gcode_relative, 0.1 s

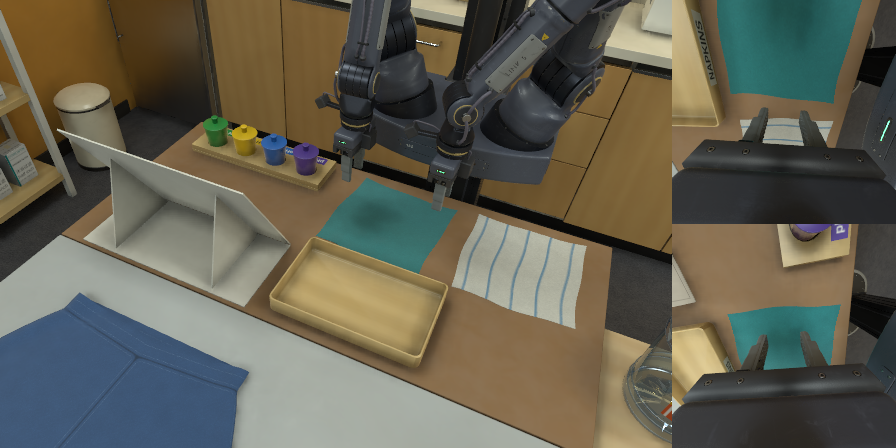R 310 -167 117, 0 0 -100, -100 7 0, 47. L 323 46 127, -1 0 -100, -100 5 1, 45. Base. Camera 1170 180 822, -66 -30 -69, -43 90 3

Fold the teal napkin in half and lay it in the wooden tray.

T2 G91 G1 X0.0 Y-3.0 Z-4.0
